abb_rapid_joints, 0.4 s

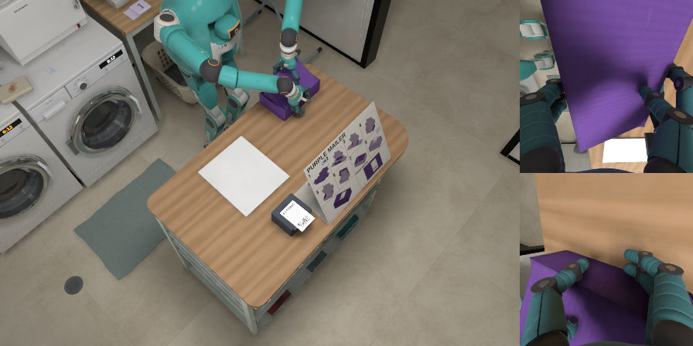R joints 96 34 -93 59 -57 51 -63, 605 -3 925, 12 47 -87, 14 -88 -46, 50, tips 0 -34 146, 12 33 147, -12 33 147. L joints 121 35 -112 85 -57 58 57, 488 12 984, 4 -8 -100, 100 -6 4, 92, tips 0 57 145, 12 -52 147, -12 -52 147. Torso joints 484. Base. Camera 1334 -1056 2575, -34 34 -87, 75 66 -4
T_ROB_R: MoveAbsJ [95.7,33.7,-93.1,59.0,-56.9,51.2,-63.4], vmax, fine, tool0;
T_ROB_R: g_MoveTo 50.0;
T_ROB_R: Set_thumb [0.0,-34.2,145.9];
T_ROB_R: Set_index [11.5,32.9,146.6];
T_ROB_R: Set_middle [-11.5,32.8,146.9];
T_ROB_L: MoveAbsJ [121.0,34.8,-112.0,85.2,-56.8,58.3,56.7], vmax, fine, tool0;
T_ROB_L: g_MoveTo 91.9;
T_ROB_L: Set_thumb [0.0,56.7,145.2];
T_ROB_L: Set_index [11.5,-52.4,146.9];
T_ROB_L: Set_middle [-11.5,-52.1,146.9];
Set_torso [484.2];
Set_base [0.0,0.0,0.0];

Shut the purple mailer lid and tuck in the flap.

T_ROB_R: MoveAbsJ [95.9,33.7,-93.0,58.9,-56.9,51.3,-63.5], vmax, fine, tool0;
T_ROB_R: g_MoveTo 50.4;
T_ROB_R: Set_thumb [0.0,-34.1,145.5];
T_ROB_R: Set_index [11.5,33.1,146.6];
T_ROB_R: Set_middle [-11.5,33.0,146.4];
T_ROB_L: MoveAbsJ [119.7,34.0,-111.5,82.6,-55.3,60.5,54.6], vmax, fine, tool0;
T_ROB_L: g_MoveTo 100.0;
T_ROB_L: Set_thumb [0.0,62.4,146.2];
T_ROB_L: Set_index [11.5,-61.3,146.9];
T_ROB_L: Set_middle [-11.5,-61.9,147.0];
Set_base [0.2,0.0,0.0];
